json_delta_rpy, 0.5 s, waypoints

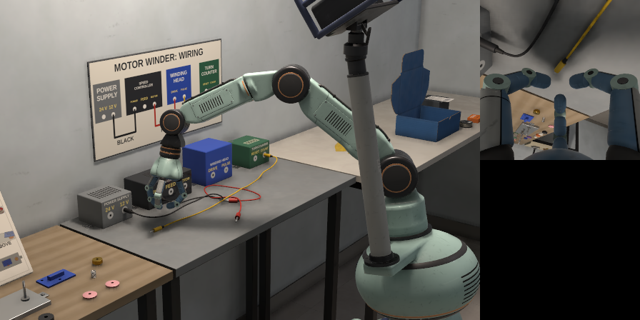R 503 371 867, 2 26 -97, -100 1 -1, 28, tips 0 -22 132, 19 11 132, -19 11 133. Base. Camera -852 1686 1616, 60 -74 -31, -78 -63 0

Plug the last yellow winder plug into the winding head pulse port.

{"arm": {"position": {"x": -1.7, "y": 3.6, "z": -66.8}, "rotation": {"roll": 0.3, "pitch": -0.3, "yaw": 1.1}, "index": {"index_x": 0.8, "index_y": 0.5, "index_z": -0.2}, "middle": {"middle_x": -0.7, "middle_y": -0.4, "middle_z": -0.1}}, "base": {"forward": 0.1, "left": 0.0, "turn_left": 0.0}}
